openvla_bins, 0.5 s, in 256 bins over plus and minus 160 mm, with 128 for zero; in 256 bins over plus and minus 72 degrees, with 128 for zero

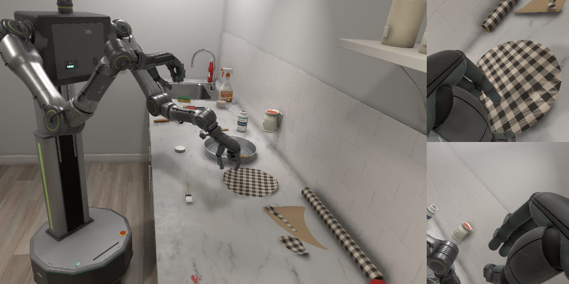R -153 -221 1177, 43 63 65, 52 -76 38, 20, tips 18 37 148, 25 75 149, 5 75 149, -15 75 145, -33 78 130. L 72 114 1458, 0 92 40, -97 -10 22, 28, tips 18 -24 148, 18 -88 149, 7 -51 88, -12 -47 78, -26 -47 71. Camera 1667, 8 -91 -42

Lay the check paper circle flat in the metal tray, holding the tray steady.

128 128 128 128 128 128 45 128 128 128 128 128 128 128 128 128 128 128 128 128 128 128 125 145 137 130 126 134 63 128 128 128 128 128 128 128 128 128 128 128 128 128 128 128
